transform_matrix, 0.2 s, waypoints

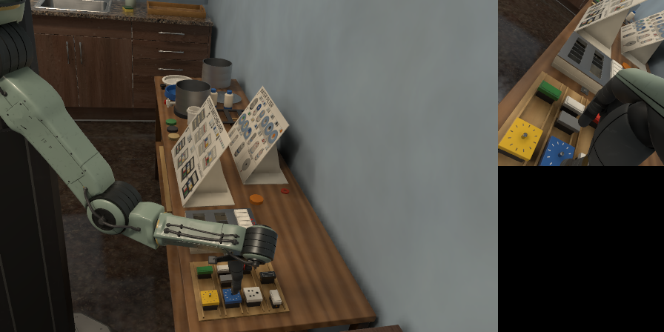R 413 432 90, -3 1 -100, -89 46 3, 32, tips 20 21 149, 20 91 150, 8 52 90, -13 48 80. Base. Camera 1085 -116 927, -67 55 -49, 58 81 12
matrix: -0.464 -0.886 -0.026 0.413 -0.886 0.464 0.011 0.432 0.002 0.028 -1.000 0.090; gripper: 0.032; thumb: 0.020 0.021 0.149; index: 0.020 0.091 0.150; middle: 0.008 0.052 0.090; ring: -0.013 0.048 0.080
base: 0.000 0.000 0.000

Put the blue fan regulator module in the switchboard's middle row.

matrix: -0.385 -0.923 -0.019 0.417 -0.923 0.385 0.005 0.430 0.003 0.019 -1.000 0.071; gripper: 0.031; index: 0.020 0.092 0.150; middle: 0.008 0.053 0.089
